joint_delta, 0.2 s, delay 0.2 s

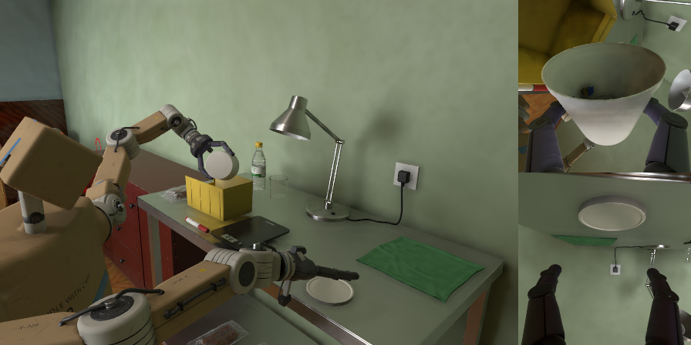R joints 106 0 -92 58 -24 -7 13, 652 118 98, 66 68 -32, -72 69 0, 126, tips 0 -74 146, 0 74 147. L joints 31 123 -20 63 -65 79 -96, 326 586 201, 70 -52 -48, 65 19 74, 93, tips 0 57 146, 0 -53 147. Torso joints 321. Camera 544 -652 535, -6 96 -28, 100 7 1

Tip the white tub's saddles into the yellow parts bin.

Ri500501500 L454491485442533580529485t500481500i500529498
